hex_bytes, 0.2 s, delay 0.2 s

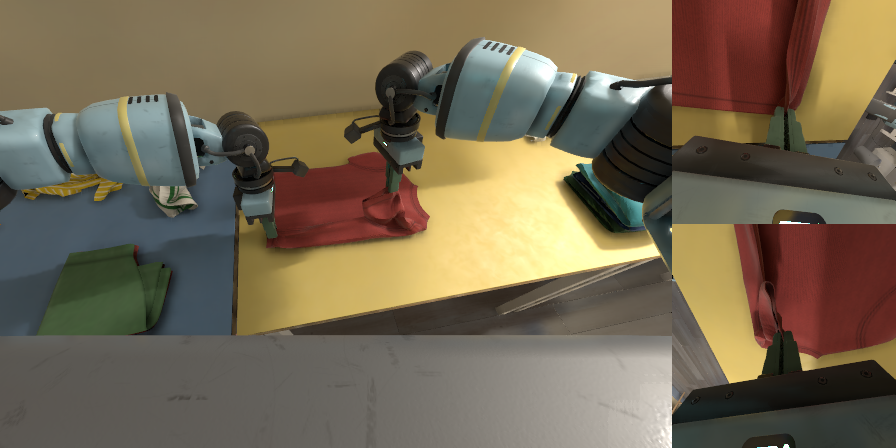R 122 422 364, 8 98 -16, -31 18 93, 2. L -139 472 278, 5 97 -24, 14 -25 -96, 3. Base. Head 0 58. Camera 517, 0 85 53, 100 0 0

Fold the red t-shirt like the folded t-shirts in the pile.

7D58BD86983680376BF407FA7D18147B47F67FCF2F800800800800800
